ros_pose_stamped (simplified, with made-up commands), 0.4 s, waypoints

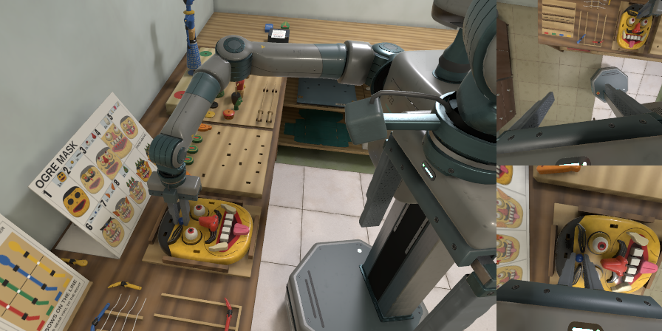R 677 -1 28, 0 0 -100, -97 26 0, 19. L 376 436 468, 0 0 -100, 0 -100 0, 128. Base. Camera 564 604 795, -9 -73 -68, -99 11 2
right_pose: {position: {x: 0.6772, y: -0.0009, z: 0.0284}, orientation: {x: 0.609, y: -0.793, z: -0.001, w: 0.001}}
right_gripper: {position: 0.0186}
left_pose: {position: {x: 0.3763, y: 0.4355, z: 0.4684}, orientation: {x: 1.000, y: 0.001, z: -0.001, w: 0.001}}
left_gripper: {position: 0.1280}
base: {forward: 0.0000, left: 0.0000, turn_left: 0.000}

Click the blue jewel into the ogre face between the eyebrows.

right_pose: {position: {x: 0.6771, y: -0.0008, z: 0.0342}, orientation: {x: 0.609, y: -0.793, z: -0.001, w: 0.002}}
right_gripper: {position: 0.0336}
left_pose: {position: {x: 0.3766, y: 0.4354, z: 0.4684}, orientation: {x: 1.000, y: 0.001, z: -0.002, w: 0.001}}
base: {forward: -0.0001, left: -0.0001, turn_left: 0.000}
